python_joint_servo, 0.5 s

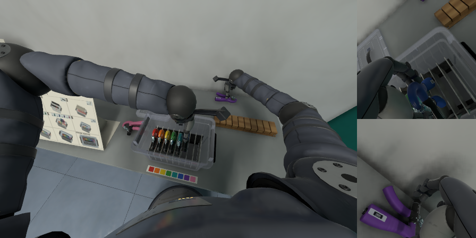R joints 57 50 -62 63 39 -59 45, 659 -493 61, -6 -13 -99, 89 -45 0, 74, tips 15 2 124, 24 92 126, 7 91 126, -10 41 66, -22 39 59. L joints 103 4 -98 117 76 -76 91, 340 -104 215, -23 10 -97, -87 43 25, 50, tips 16 -14 125, 24 -78 125, 5 -80 126, -10 -43 56, -22 -41 51. Torso joints 679. Base. Camera 121 -18 621, 57 -14 -81, -24 -97 0
right.servo_j([0.994, 0.866, -1.074, 1.098, 0.678, -1.023, 0.780])
right.gripper.move(0.074)
right.move_thumb(0.015, 0.002, 0.124)
right.move_index(0.024, 0.092, 0.126)
right.move_middle(0.007, 0.091, 0.126)
right.move_ring(-0.010, 0.041, 0.066)
right.move_little(-0.022, 0.039, 0.059)
left.servo_j([1.799, 0.062, -1.708, 2.035, 1.323, -1.331, 1.582])
left.gripper.move(0.050)
left.move_thumb(0.016, -0.014, 0.125)
left.move_index(0.024, -0.078, 0.125)
left.move_middle(0.005, -0.080, 0.126)
left.move_ring(-0.010, -0.043, 0.056)
left.move_little(-0.022, -0.041, 0.051)
torso.move(0.679)
base.move(0.000, 0.000, 0.000)

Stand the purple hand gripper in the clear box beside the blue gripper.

right.servo_j([0.944, 0.805, -1.078, 0.987, 0.643, -0.924, 0.788])
right.gripper.move(0.075)
right.move_index(0.024, 0.092, 0.125)
right.move_middle(0.007, 0.092, 0.126)
right.move_little(-0.021, 0.039, 0.059)
left.servo_j([1.713, 0.041, -1.793, 2.004, 1.217, -1.287, 1.597])
left.gripper.move(0.035)
left.move_thumb(0.017, -0.043, 0.118)
left.move_index(0.022, -0.063, 0.123)
left.move_middle(0.006, -0.063, 0.121)
left.move_ring(-0.011, -0.042, 0.056)
left.move_little(-0.021, -0.041, 0.051)
